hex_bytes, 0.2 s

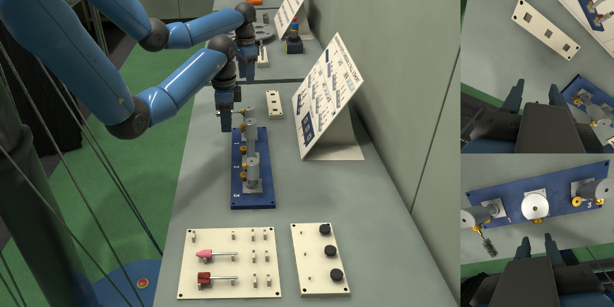R -40 563 958, 0 100 1, -2 1 -100, 32. L 30 565 1288, 0 100 0, 37 0 -93, 52. Base. Camera 707, -3 57 82, 100 5 0

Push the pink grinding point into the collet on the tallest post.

7DBA5180F800800800AA3800800800800800800713800800800
